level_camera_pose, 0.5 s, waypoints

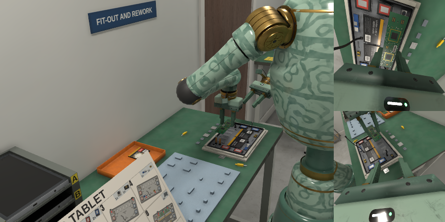R 366 612 1390, -71 51 -49, -57 0 82, 50. L 232 630 1230, -2 100 1, -83 -2 55, 37. Base. Camera 717, -2 41 91, 100 5 0
R591653598429551451443500582050 L558657557498600501417498555037 B500500500

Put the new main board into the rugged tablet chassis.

L560669564500600501416499555031
